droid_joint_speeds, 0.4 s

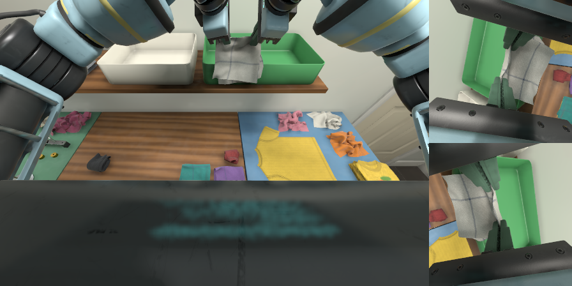R joints 102 29 -66 99 64 -93 -29, 548 -111 1278, 64 12 -76, 77 0 64, 3. L joints 104 13 -69 87 64 -84 -23, 549 -32 1281, 61 -29 -73, -77 -1 -64, 3. Torso joints 518. Base. Head 0 54. Camera 83 0 1433, 58 0 -81, 0 -100 0

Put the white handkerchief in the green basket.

[-0.05, -0.10, -0.03, -0.34, 0.02, 0.10, -0.21, 1.00, -0.05, -0.11, -0.01, -0.38, 0.06, 0.10, -0.25, 1.00, 0.000, 0.000, 0.000, 0.000, 0.00, 0.00]
